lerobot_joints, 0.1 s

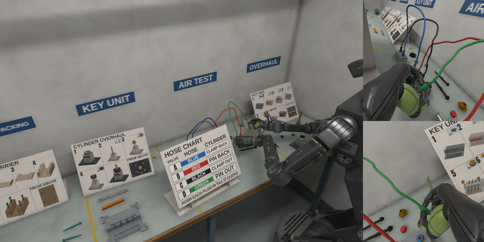R joints 34 -1 -53 71 -35 -56 138, 632 56 100, 68 55 -49, 65 -75 7, 0, tips 16 36 105, 19 57 107, 6 45 63, -10 44 56, -22 42 51. L joints 25 43 -51 106 -23 -68 148, 571 252 121, 81 -30 -50, -40 -91 -11, 1, tips 17 -35 106, 19 -58 107, 6 -45 62, -10 -44 55, -22 -42 50. Torso joints 473. Base. Camera -249 1278 1055, 69 -50 -52, -61 -79 -5
{"right_j1.pos": 34.4, "right_j2.pos": -1.0, "right_j3.pos": -53.1, "right_j4.pos": 71.4, "right_j5.pos": -35.3, "right_j6.pos": -55.8, "right_j7.pos": 137.9, "right_grip.pos": 0, "right_thumb_x.pos": 16.4, "right_thumb_y.pos": 35.8, "right_thumb_z.pos": 105.4, "right_index_x.pos": 18.7, "right_index_y.pos": 57.2, "right_index_z.pos": 107.2, "right_middle_x.pos": 6.2, "right_middle_y.pos": 44.8, "right_middle_z.pos": 62.6, "right_ring_x.pos": -10.4, "right_ring_y.pos": 43.7, "right_ring_z.pos": 55.9, "right_little_x.pos": -22.1, "right_little_y.pos": 42.2, "right_little_z.pos": 50.6, "left_j1.pos": 25.0, "left_j2.pos": 43.1, "left_j3.pos": -51.0, "left_j4.pos": 106.4, "left_j5.pos": -23.3, "left_j6.pos": -67.5, "left_j7.pos": 148.4, "left_grip.pos": 1, "left_thumb_x.pos": 16.9, "left_thumb_y.pos": -35.4, "left_thumb_z.pos": 105.6, "left_index_x.pos": 19.3, "left_index_y.pos": -57.6, "left_index_z.pos": 107.1, "left_middle_x.pos": 6.2, "left_middle_y.pos": -45.1, "left_middle_z.pos": 61.5, "left_ring_x.pos": -10.0, "left_ring_y.pos": -43.6, "left_ring_z.pos": 55.0, "left_little_x.pos": -22.0, "left_little_y.pos": -42.0, "left_little_z.pos": 50.2, "t1.pos": 472.5, "forward.pos": 0.0, "left.pos": 0.0, "turn_left.pos": 0.0}

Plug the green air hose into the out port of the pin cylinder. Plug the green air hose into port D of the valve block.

{"right_j1.pos": 34.4, "right_j2.pos": -1.0, "right_j3.pos": -53.1, "right_j4.pos": 71.5, "right_j5.pos": -35.2, "right_j6.pos": -55.8, "right_j7.pos": 137.8, "right_grip.pos": 0, "right_thumb_x.pos": 18.4, "right_thumb_y.pos": 43.2, "right_thumb_z.pos": 102.9, "right_index_x.pos": 21.3, "right_index_y.pos": 46.7, "right_index_z.pos": 99.7, "right_middle_x.pos": 6.2, "right_middle_y.pos": 45.8, "right_middle_z.pos": 61.6, "right_ring_x.pos": -10.4, "right_ring_y.pos": 43.7, "right_ring_z.pos": 54.9, "right_little_x.pos": -22.1, "right_little_y.pos": 42.2, "right_little_z.pos": 49.6, "left_j1.pos": 25.1, "left_j2.pos": 43.1, "left_j3.pos": -51.0, "left_j4.pos": 106.5, "left_j5.pos": -23.2, "left_j6.pos": -67.6, "left_j7.pos": 148.3, "left_grip.pos": 0, "left_thumb_x.pos": 17.2, "left_thumb_y.pos": -42.6, "left_thumb_z.pos": 102.5, "left_index_x.pos": 20.6, "left_index_y.pos": -48.0, "left_index_z.pos": 100.5, "left_middle_x.pos": 6.7, "left_middle_y.pos": -45.2, "left_middle_z.pos": 61.6, "left_ring_x.pos": -10.2, "left_ring_y.pos": -43.1, "left_ring_z.pos": 55.4, "left_little_x.pos": -21.4, "left_little_y.pos": -41.6, "left_little_z.pos": 50.7, "t1.pos": 472.6, "forward.pos": 0.0, "left.pos": 0.0, "turn_left.pos": 0.0}
